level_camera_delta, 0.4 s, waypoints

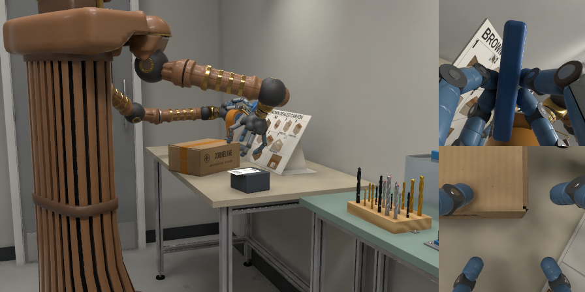R 110 356 2209, -42 85 33, 91 40 14, 120, tips 0 -70 179, 69 0 179, 0 70 179, -69 0 179. L 162 207 2466, 86 -10 -51, 10 -94 34, 21, tips 0 20 177, 23 -6 178, 13 -20 175, -14 4 173. Base. Camera 467, 0 16 99, 100 0 0

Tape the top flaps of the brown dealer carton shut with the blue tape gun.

R496509500500500495501t500500501i500500501m500500500r500500500 L495518494492496509486t499484491i473508484m486523486r514498491 B500500500
